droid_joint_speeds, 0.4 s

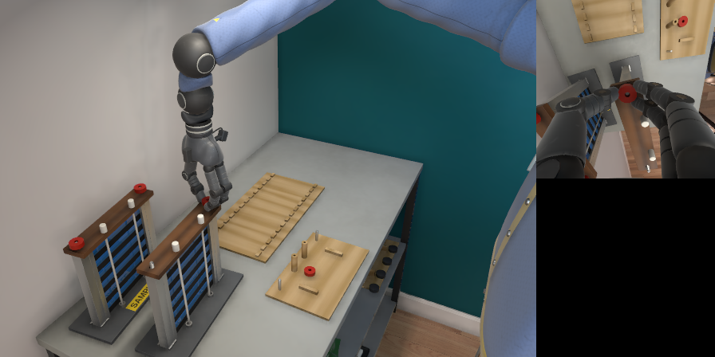R joints 103 27 -116 95 -70 10 -11, 811 -132 274, 0 0 -100, -98 22 0, 20, tips 0 -22 176, 15 21 178, -15 20 178. Torso joints 867. Base. Camera 218 637 907, 41 -75 -52, -88 -47 -2

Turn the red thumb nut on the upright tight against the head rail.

[-0.13, 0.06, 0.21, -0.01, -0.16, -0.10, 1.76, 0.97, 0.000, 0.000, 0.000, 0.000, 0.000, 0.000, 0.000, 0.000, 0.000, 0.002, 0.000, 0.000, 0.000]
